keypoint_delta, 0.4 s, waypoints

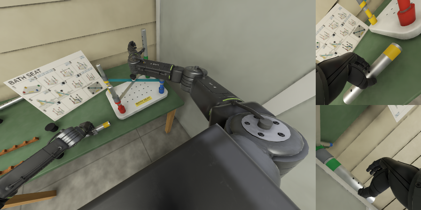R -117 342 669, 46 -1 89, -89 6 46, 51, tips 13 7 104, 18 71 106, 3 71 106, -10 71 102, -23 73 91. L -385 604 226, 0 100 0, 42 0 -91, 24, tips 14 -21 104, 16 -58 106, 3 -57 105, -11 -56 102, -23 -53 92. Base. Camera 652, 0 82 57, 100 0 0

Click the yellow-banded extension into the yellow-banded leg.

R500500500496500502504500498t500500500i500500500m500501500l500500500 L501464500493500513506501486t499472489i500518495m501509497r500505498l500500500 B500500500
